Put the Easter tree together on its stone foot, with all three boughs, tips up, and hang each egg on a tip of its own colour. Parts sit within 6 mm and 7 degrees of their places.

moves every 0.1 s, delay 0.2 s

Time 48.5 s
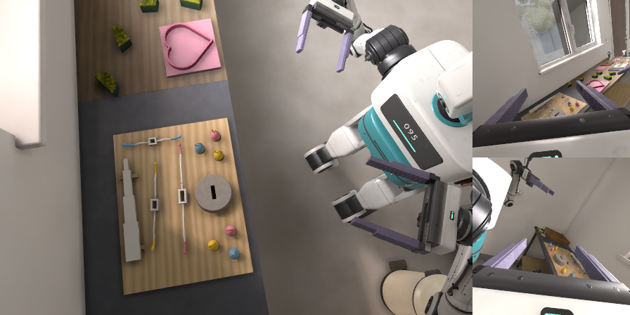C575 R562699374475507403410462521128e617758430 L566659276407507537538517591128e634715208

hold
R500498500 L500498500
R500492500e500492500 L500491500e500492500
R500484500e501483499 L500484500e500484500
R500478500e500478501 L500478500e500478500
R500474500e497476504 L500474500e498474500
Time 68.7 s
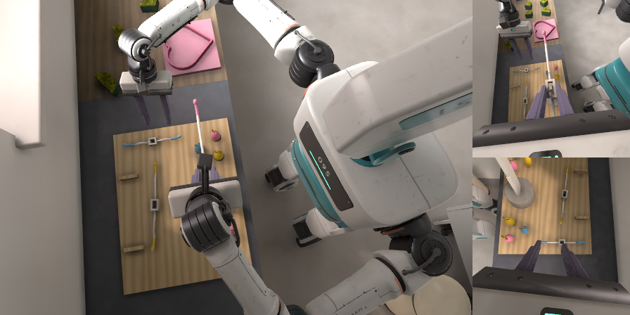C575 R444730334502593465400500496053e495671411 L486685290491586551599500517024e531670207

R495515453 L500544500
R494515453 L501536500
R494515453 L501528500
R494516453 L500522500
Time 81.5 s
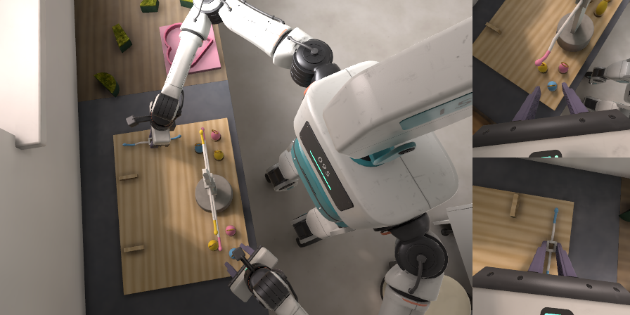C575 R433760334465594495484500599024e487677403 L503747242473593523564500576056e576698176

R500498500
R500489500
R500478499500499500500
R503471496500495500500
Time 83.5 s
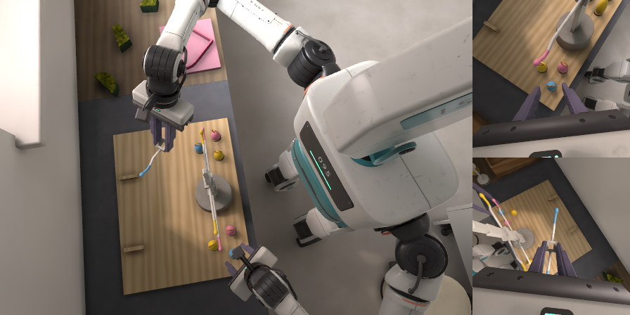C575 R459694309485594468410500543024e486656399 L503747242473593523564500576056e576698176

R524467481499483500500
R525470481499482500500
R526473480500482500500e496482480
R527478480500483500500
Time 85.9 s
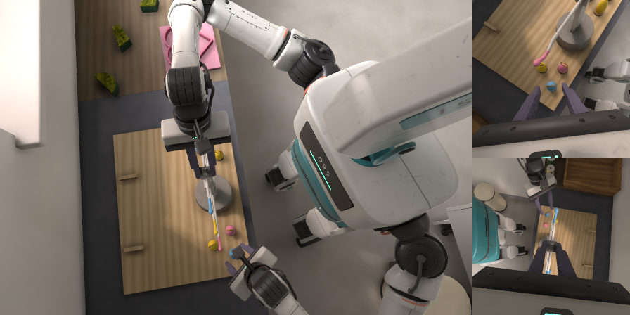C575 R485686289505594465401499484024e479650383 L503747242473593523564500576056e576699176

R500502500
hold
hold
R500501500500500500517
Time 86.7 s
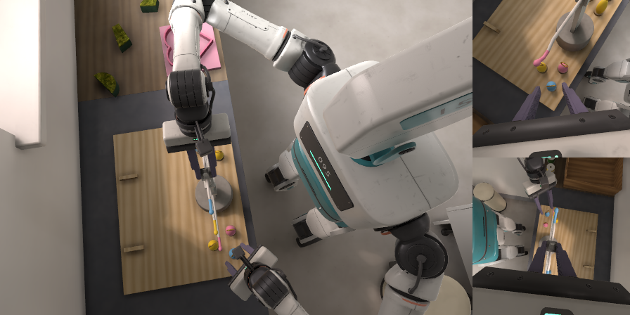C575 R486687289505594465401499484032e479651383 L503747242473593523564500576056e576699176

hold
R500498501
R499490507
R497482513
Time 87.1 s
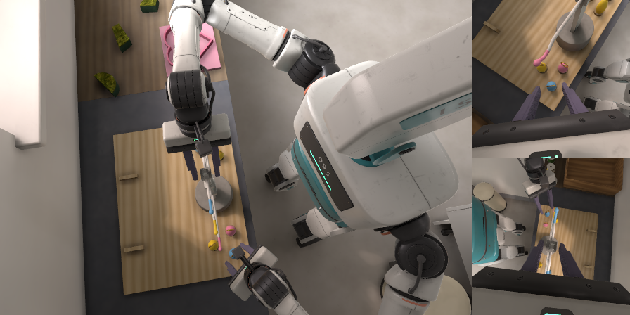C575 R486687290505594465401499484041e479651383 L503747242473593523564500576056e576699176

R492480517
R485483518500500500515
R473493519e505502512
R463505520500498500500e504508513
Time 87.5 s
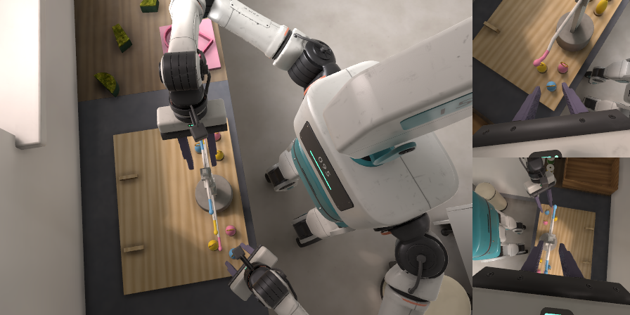C575 R482679296505593465401499484041e481650387 L503747242473593523564500576056e576699176

R464519521499496499500
R470530522498495499500
R478535523498495500500
R485538525498495500500
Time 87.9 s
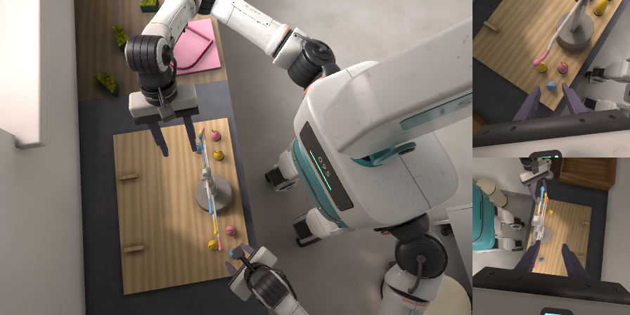C575 R467687305508593463402500478056e483657394 L503747242473593523564500576056e576699176

R489540525498496499500
R491541525498496499500
R494542525498496500500
R497542525498497500500
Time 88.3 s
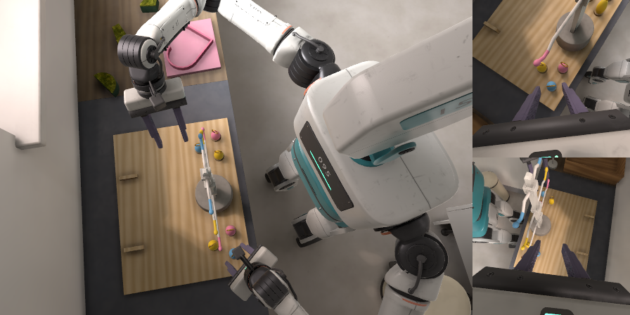C575 R461704317512591461404500472056e489667405 L503747242473593523564500576056e576699176

R500543524499497500500
R504544521499497499500
R508544517499497499500
R512544513499498500500
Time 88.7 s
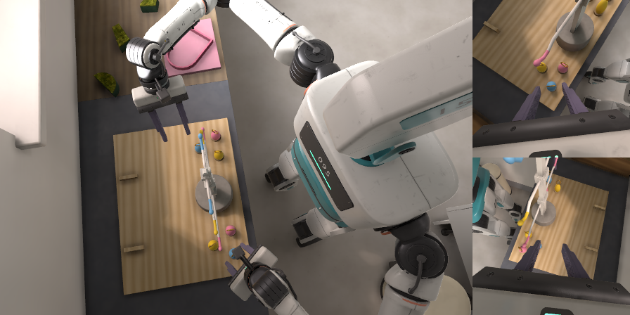C575 R462726328515590459406500466056e497673413 L503747242473593523564500576056e576699176

R517542508499498500500
R519536503499498500500
R516528500500498500500
R512519499
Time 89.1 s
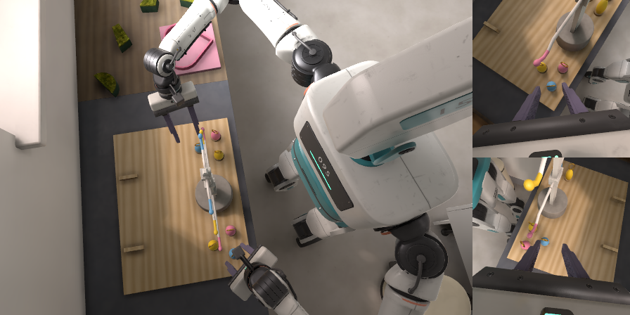C575 R468742331516589458407500463056e503675418 L503747242473593523564500576056e576699176

R507510499
R503504500
hold
hold
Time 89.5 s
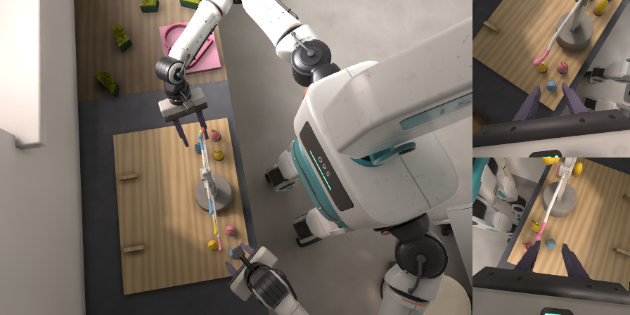C575 R472747331517589458407500463056e504676419 L503747242473593523564500576056e576699176

hold
R502510496499499499500 L498510502
R503520492 L495520504
R503521491e492502495 L495522504
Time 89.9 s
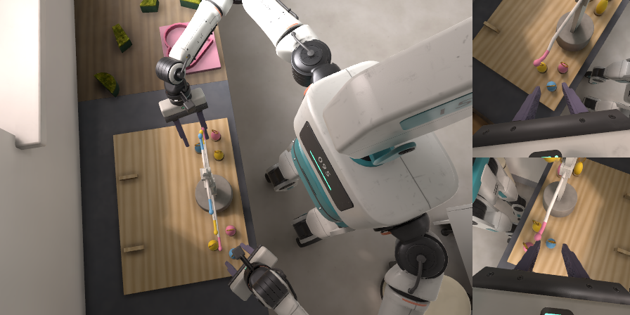C575 R472749330517589458407500462056e504676418 L503749242473593523564500576056e576699176

R503517493 L496517504
R503514495 L497514503
R502513496 L497512502
R501507497 L498508502
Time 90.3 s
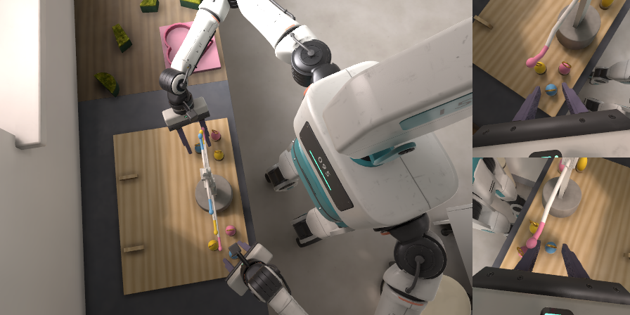C575 R473757327518589458408500462056e501678416 L501757244473593523564500576056e575703178

hold
hold
R500500501500500500472 L500499499500500500472
hold
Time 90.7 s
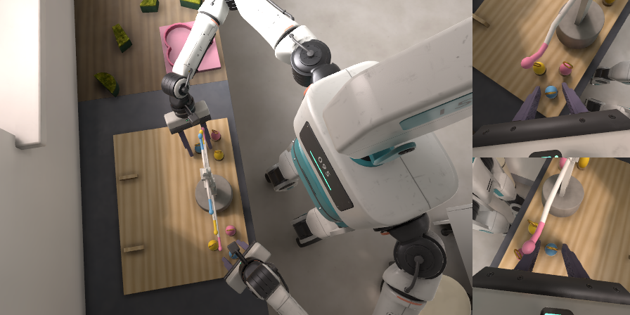C575 R474759326518589458408500462056e500678416 L501759244473593523565500576056e574704179

L500500500
hold
hold
hold
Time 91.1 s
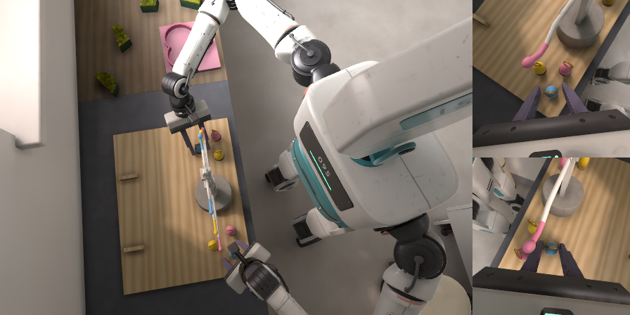C575 R474759326518589458408500462031e500678416 L501759244473593523565500576040e574704179

R500499499 L500499500
R498493500 L500492500500501500500
R496484500 L501483500500502500500
R491474500500501500500 L503472499500505500500
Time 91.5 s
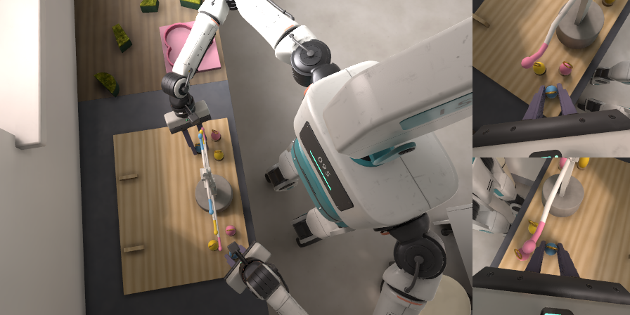C575 R473758326518589458408500462031e500678416 L501758244473593523565500576031e574704178

R485464500 L505462499500509500500
R483456500500501500500 L505454500500512500500
R485452498 L505449501500514500500
R489449496500501500500 L503447503500514500500
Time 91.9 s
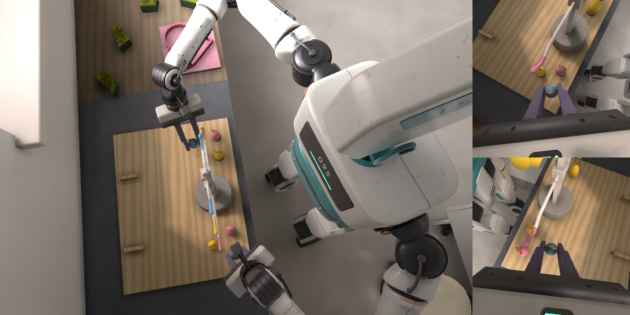C575 R468743326517589457407500463031e500676416 L502742244476593527574500567031e572697176

R494448495 L500448505500514499500
R499448494500501500500 L496449507500514499500
R504448493500502500500e494487494 L491450511500515500500
R511450493e496485495 L486453517500515500500
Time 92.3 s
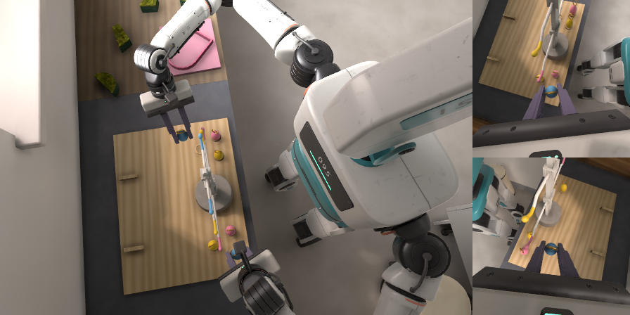C575 R465720324516589457407500464031e497672413 L502718246482593531587500550031e563686177

R519454491500501500500 L483458522500515500500
R526462488500502499500 L480465527500514500500e466468522
R530469486499503499500 L480472530500513500500e472468525
R526480486 L484481526500510501500
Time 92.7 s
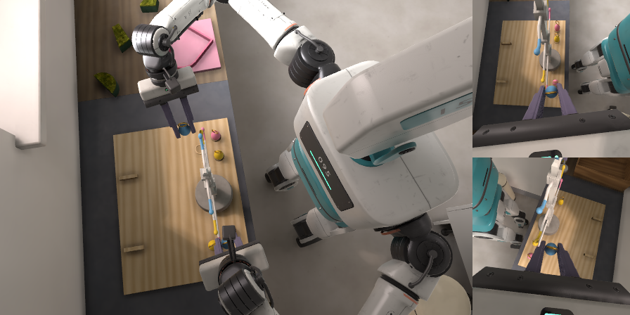C575 R474698319515589457405500468031e495666411 L494698257491593535597499526031e548674186

R518489487500501500500 L488490520500507501500
R510495491 L493496511
R504498496 L497498504
L499499501
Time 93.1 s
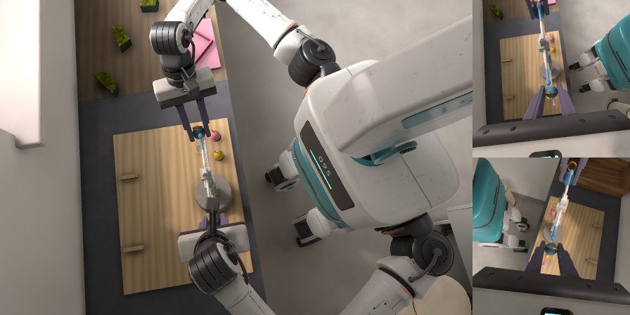C575 R481693315514589457405500469031e494663409 L490694264494594535599499517031e540668195

hold
hold
hold
R501501494499500499500 L499500505499502500500
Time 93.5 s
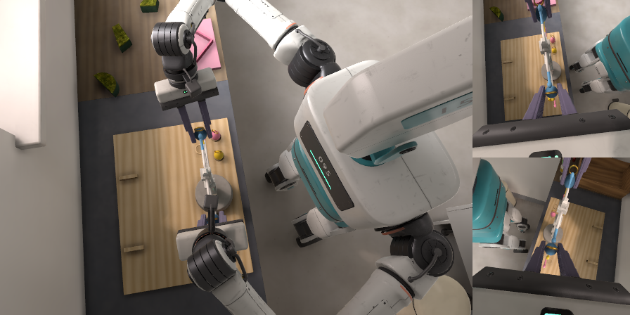C575 R481693315514589456405500469031e493664409 L490694265494593535598500518031e540668195

R502502489498501499500 L498501510499502499500
R502503488 L498502511499501499500
R502504489 L498504511
R502505489 L498505510
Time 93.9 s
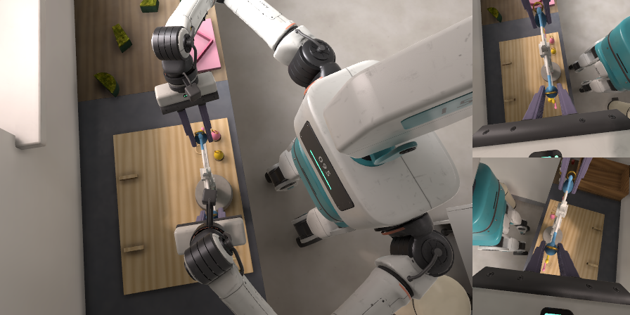C575 R482694311514588455405500470031e492664408 L489694268496594534599499515031e538667198

R502506491 L499506510
R502506491 L499506510
R502505491 L499506509
R501505493 L499505507
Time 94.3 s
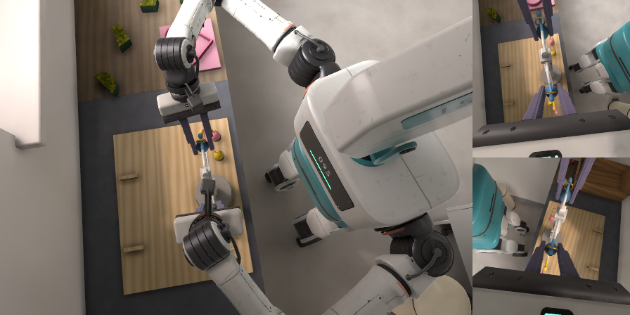C575 R483696306514588455405500470031e490664405 L488696273496594534599499515031e536668200

R500505495500500500517 L499505505500500500517
hold
R500501499
hold
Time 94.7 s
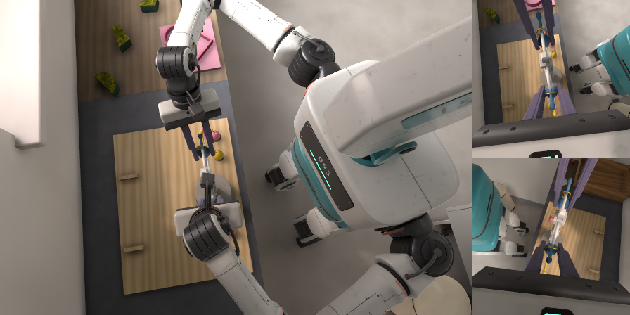C575 R483698304515588455405501470031e489664404 L488698275496594534599499515034e535669201

L500500500
hold
hold
hold
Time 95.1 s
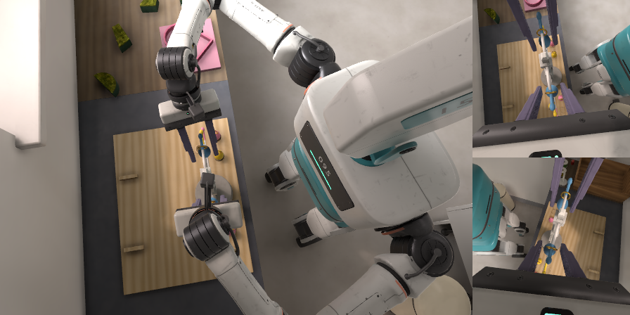C575 R483698304515588455405500470048e489664404 L488698275495594534599499515048e535669201

hold
R498492508 L501491493
R495485517 L502484485
R494487525500501500500 L504485477
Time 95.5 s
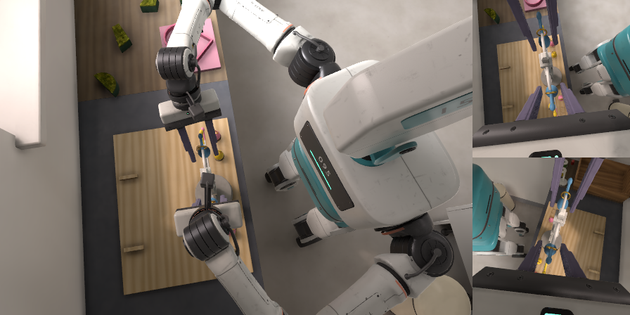C575 R482696307515588455405501470048e489664404 L488696273495594534599499515048e535668201

R495494531499502500508 L506493472501499500508e516495481
R495509536498504500500 L507507467502497501500
R496523538497506500500 L508519463503495501500
R496532536497507500500 L508528464503495501500
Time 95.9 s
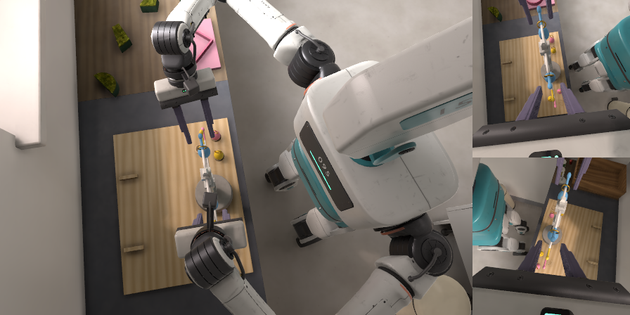C575 R480697321512587452403500475048e498667414 L491696259493593536598500519048e542667192

R496536533497507499500 L508534467503495501500
R498540529497508499500 L506538471503494501500
R500542525497509500500 L504540475504493501500
R505544518496509500500 L502542480505492501500
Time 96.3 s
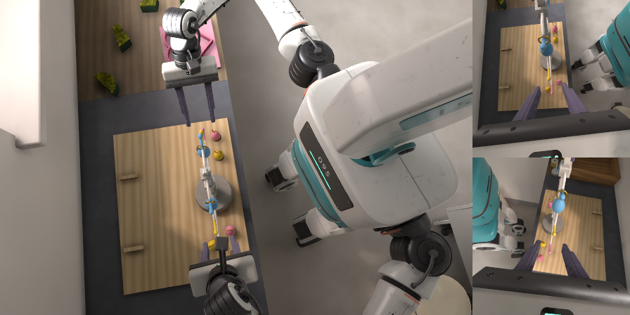C575 R479714335507584446401499487056e519672427 L494711245488591540596501528056e557679180

R509545511496509500500 L499544484505491502500
R514545499496508500500e525502506 L495546493505490502500
R517542487497508500500e513502503 L491546501505490502500
R516536479497507500500e500499501 L489542509505491502500
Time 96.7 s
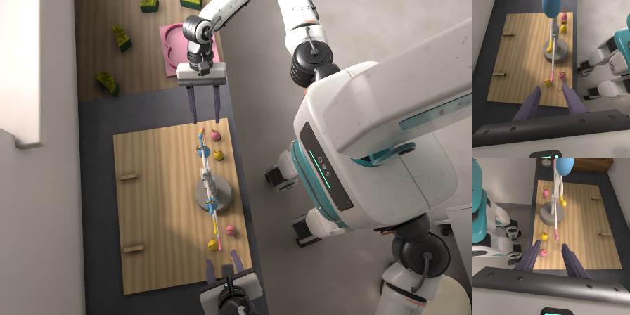C575 R483731338501581441400499498056e535672432 L493729240481587545592500539056e570690175

R514531476497506499500 L489536513504493502500
R509524479498505499500 L490527512502496501500
R505517485499503500500 L493520509501497500500
R502509492 L496510505
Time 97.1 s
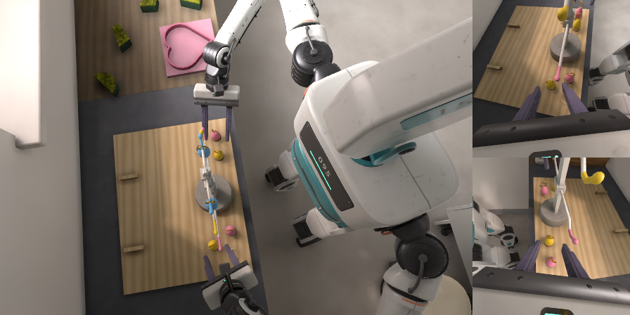C575 R489745328495578438400500508056e531672431 L489745245474584547588500548056e571698177

R501504497500501500500 L499504502
L500501501500500501500
hold
hold
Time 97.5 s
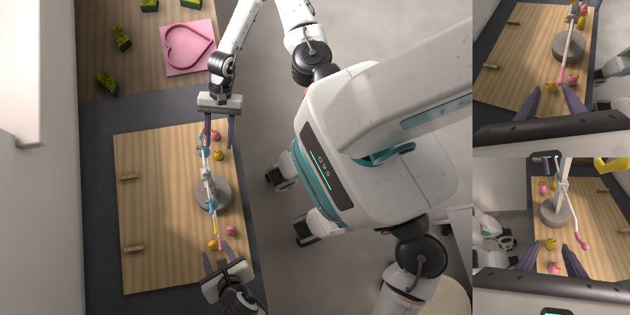C575 R489748326494578437400500509056e529672430 L488748246473584547587500550056e571700178

hold
R499509494 L497509504
R498518489 L495519508
R499519488499500500500 L495521509500500499500
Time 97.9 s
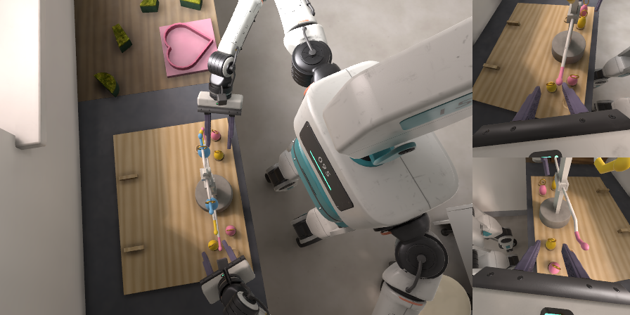C575 R489749325494578438400500509056e527672430 L487749247473584547587500550056e571700178

R499516490 L496517507
R499513492 L497514506
R499511494 L497512505
R500506496
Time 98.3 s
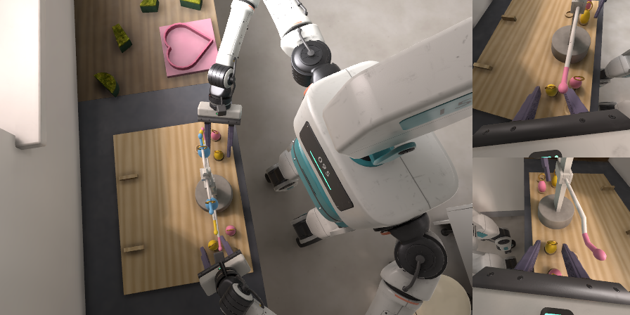C575 R489757321494577437400500509056e518674427 L485757250474584547587499550056e568704181

L499502501
L500500500
R500500501500500500472 L500500500500500500472
hold
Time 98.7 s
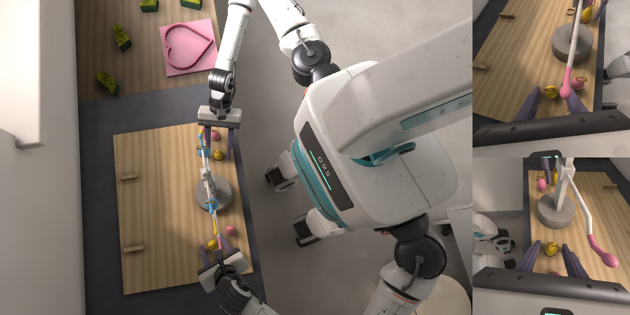C575 R489758320494577437400500509056e517674426 L485759251473584547587500550056e568705182

R500500500
hold
hold
hold
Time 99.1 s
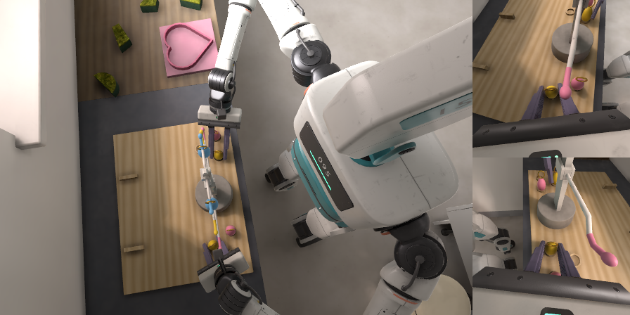C575 R489759320494577437400500509031e517674426 L485759251473584547587500550031e568705182

R500499500 L500499500
R500494501 L501493499
R500487503500499500500 L501486497500501500500
R501479509500498500500 L504479492500503500500
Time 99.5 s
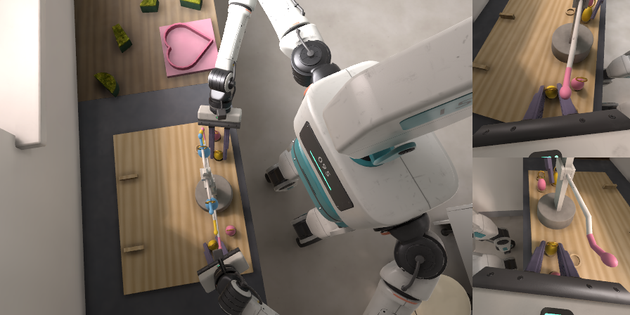C575 R489758320494577437400500509031e517674426 L485758251473584547587500550031e568705182

R502473516500497500500 L507473486500505500500
R503466520500495500500e534497512 L510466482500507500500
R505461521500494500500 L512461481500508500500
R504458519500492500500 L512458483500509500500
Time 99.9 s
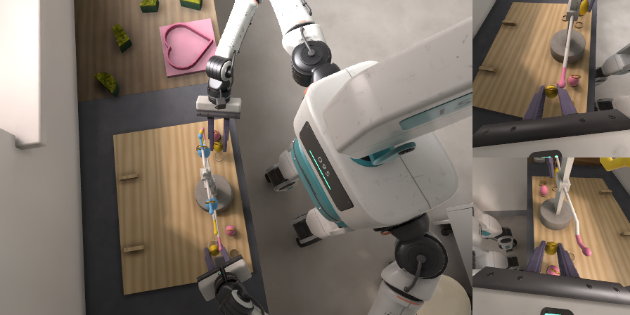C575 R489746326497578437400500505031e529672430 L488746245477584549590500543031e570699178

R502457515500490500500 L511456487500510500500
R494456508500490499500 L508456498500509499500
R487458502500491499500 L504458510500509499500
R480466492500493500500 L499467523500509500500
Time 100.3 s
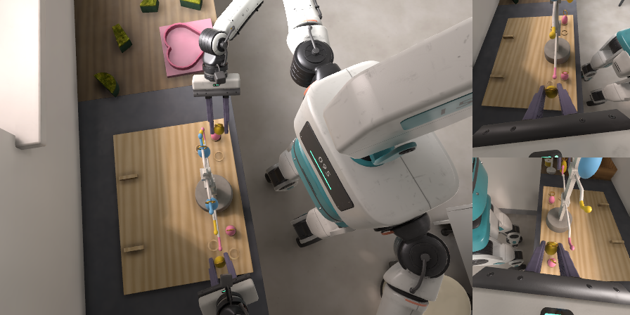C575 R490726333505578437400500491031e536673432 L493726240483584552595500531031e569691176

R477475484499495500500 L496476530500507500500
R481485481 L496486527500506499500
R487493484500499500500 L497493520501505500500
R493498490 L499497511
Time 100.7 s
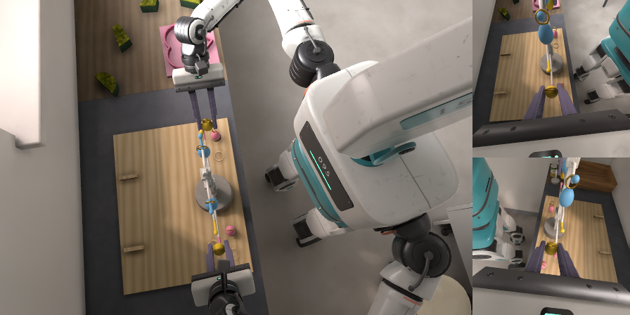C575 R481715327511577437401500483031e521672428 L491715251490584553598499519031e558686180

R497500496 L500498505
R499500499
hold
hold
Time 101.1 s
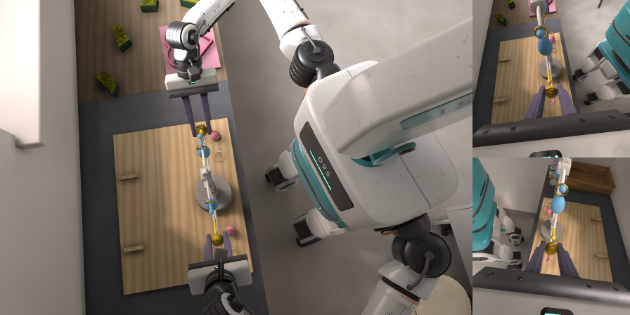C575 R479714325511577438402500483031e517672426 L491714254491584554599500517031e556686182

R501500495500501500500 L499502504498500499500
R502501490 L498503510497500499500
R502502488500501500500 L497503512
R502504489 L498503511
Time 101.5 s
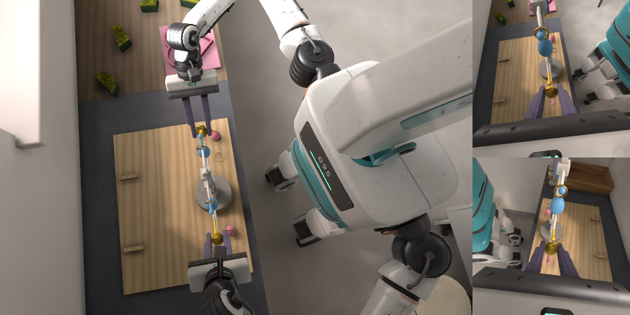C575 R480714322510577437401500484031e516672426 L491715257492585552599499517031e554685183

R502505490 L499505510
R502506490 L499506510
R501506491 L498506510
R501505492 L498506509
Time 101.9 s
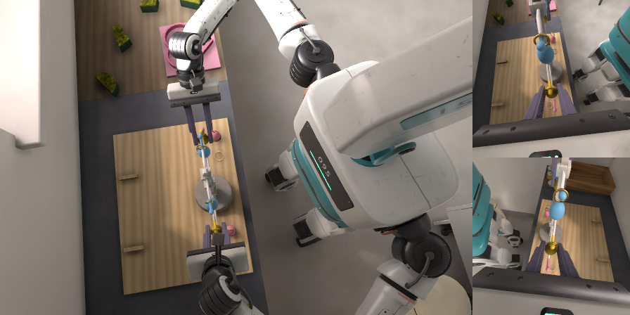C575 R480716318510577437401500484031e512672424 L490717261492585552599499517031e552686185

R501505493 L499505507
R501505495500500500517 L499505505500500500517
hold
R500500499 L500501501
